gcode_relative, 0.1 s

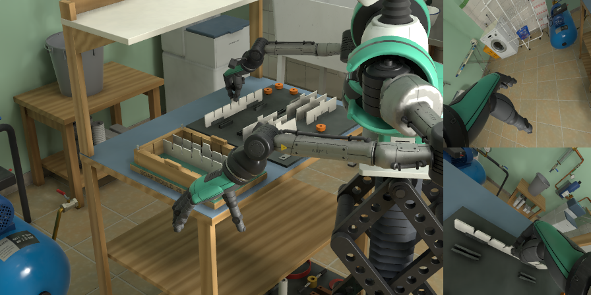R 511 -595 871, 1 0 -100, 83 -56 0, 0, tips 15 39 125, 16 54 126, 6 43 74, -10 40 66, -22 39 59. L 336 449 1069, 0 0 -100, -100 0 0, 96, tips 15 12 123, 21 -106 124, 4 -106 125, -13 -107 122, -28 -104 102. Base. Camera 46 1548 1833, 21 -86 -47, -98 -22 -3

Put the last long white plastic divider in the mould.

T1 G91 G1 X0.0 Y0.0 Z1.4
T1 M100 (thumb) 0.1 0.9 -0.4
